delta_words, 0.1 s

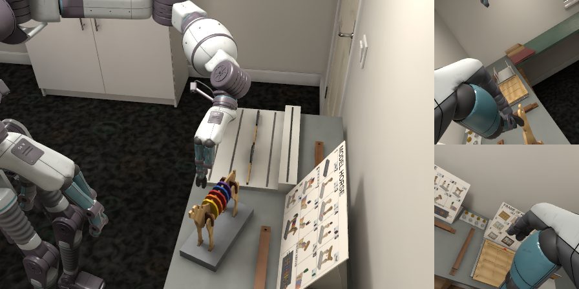R -279 619 550, 0 100 0, 95 0 -30, 119, tips 21 -14 152, 30 130 154, 6 130 155. L -50 859 899, -14 94 -32, 19 35 92, 0, tips 21 -48 153, 24 -68 155, 9 -56 79. Base. Camera 1152, -1 65 76, 100 2 0

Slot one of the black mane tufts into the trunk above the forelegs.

R away 1 tipaway 0t500500500i500500500 L left 1 down 17 near 30 tipnear 1 cw 3t502486495i502514495m500501501 B500500500
